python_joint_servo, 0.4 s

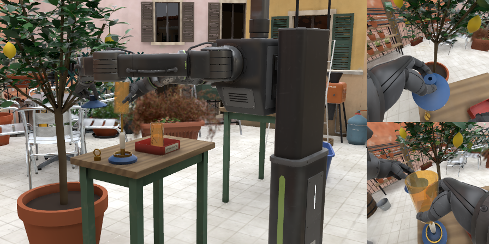R joints 76 9 -83 96 23 -69 130, 566 158 247, 26 71 -66, 94 -34 1, 52, tips 13 8 104, 18 71 105, 3 73 106, -11 69 102, -24 69 92. L joints 89 50 -91 78 92 -36 51, 682 209 256, 11 -63 -77, -98 -18 0, 23, tips 13 -21 105, 20 -56 105, 5 -57 105, -8 -36 47, -18 -35 43. Torso joints 701. Base. Camera -669 1188 448, 65 -74 -18, -75 -66 0
right.servo_j([1.322, 0.153, -1.442, 1.669, 0.407, -1.200, 2.272])
right.gripper.move(0.052)
right.move_thumb(0.013, 0.008, 0.104)
right.move_index(0.018, 0.071, 0.105)
right.move_middle(0.003, 0.073, 0.106)
right.move_ring(-0.011, 0.069, 0.102)
right.move_little(-0.024, 0.069, 0.092)
left.servo_j([1.553, 0.865, -1.593, 1.364, 1.606, -0.620, 0.896])
left.gripper.move(0.023)
left.move_thumb(0.013, -0.021, 0.105)
left.move_index(0.020, -0.056, 0.105)
left.move_middle(0.005, -0.057, 0.105)
left.move_ring(-0.008, -0.036, 0.047)
left.move_little(-0.018, -0.035, 0.043)
torso.move(0.701)
base.move(0.000, 0.000, 0.000)

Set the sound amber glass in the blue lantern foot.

right.servo_j([1.220, 0.126, -1.552, 1.564, 0.290, -1.110, 2.318])
right.gripper.move(0.037)
right.move_thumb(0.014, 0.023, 0.103)
right.move_index(0.017, 0.062, 0.105)
right.move_middle(0.003, 0.069, 0.105)
right.move_ring(-0.011, 0.068, 0.102)
right.move_little(-0.023, 0.070, 0.092)
left.servo_j([1.556, 0.867, -1.594, 1.371, 1.601, -0.621, 0.905])
left.gripper.move(0.008)
left.move_thumb(0.014, -0.035, 0.101)
left.move_index(0.019, -0.050, 0.104)
left.move_middle(0.005, -0.050, 0.103)
